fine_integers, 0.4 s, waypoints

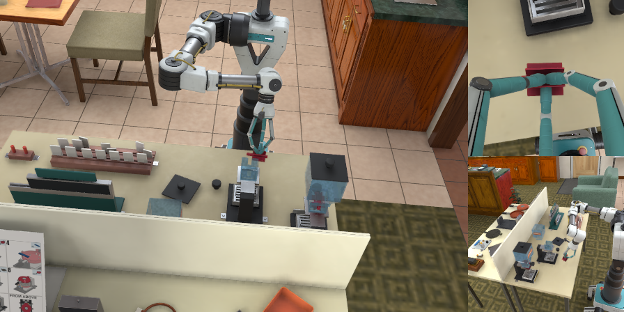R 436 56 103, 41 0 -91, -55 -79 -25, 0, tips 0 -6 199, 4 2 199, -7 4 199. Camera 1705 33 1357, -70 -4 -71, -12 99 6
43555,5637,10278,-27900,9435,-5945,0,0,-587,19858,447,176,19927,-730,426,19920

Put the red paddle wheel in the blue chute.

47622,3366,18586,-25512,16232,-3618,0,0,249,19520,-835,-475,19351,474,-330,19423
